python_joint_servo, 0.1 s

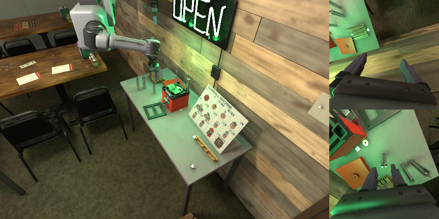R joints 79 2 -113 91 -67 -12 88, 367 30 912, 0 0 -100, -100 -2 0, 38. L joints -12 122 4 107 -70 27 117, 395 506 1212, 0 0 -100, 0 100 0, 94. Torso joints 546. Base. Camera 398 -1336 1854, 3 72 -70, 100 -5 0
right.servo_j([1.374, 0.036, -1.966, 1.596, -1.178, -0.208, 1.537])
right.gripper.move(0.038)
left.servo_j([-0.214, 2.133, 0.074, 1.873, -1.228, 0.469, 2.039])
left.gripper.move(0.094)
torso.move(0.546)
base.move(0.000, 0.000, 0.000)

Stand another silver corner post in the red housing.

right.servo_j([1.323, 0.027, -1.981, 1.537, -1.150, -0.235, 1.560])
